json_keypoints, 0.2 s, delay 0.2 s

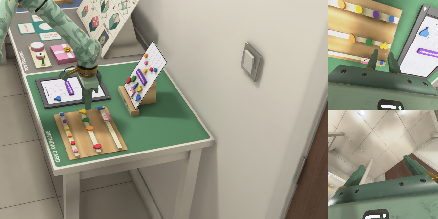R 538 -355 1045, 0 0 -100, 0 100 0, 110. L 323 543 875, 0 0 -100, -50 87 0, 29. Base. Camera 675 -858 1941, -5 80 -60, 99 14 10
{"right": {"points": [537.7, -355.0, 1165.4, 537.6, -420.1, 1045.4, 537.7, -290.1, 1045.3]}, "left": {"points": [322.9, 543.7, 994.5, 310.8, 564.5, 874.5, 335.1, 522.4, 874.6]}, "base": [0.0, 0.0, 0.000]}

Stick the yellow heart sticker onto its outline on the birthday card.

{"right": {"points": [537.6, -355.3, 1165.2, 537.5, -420.3, 1045.2, 537.6, -290.3, 1045.2]}, "left": {"points": [319.7, 541.6, 988.3, 306.3, 565.0, 868.2, 333.6, 517.7, 868.4]}}
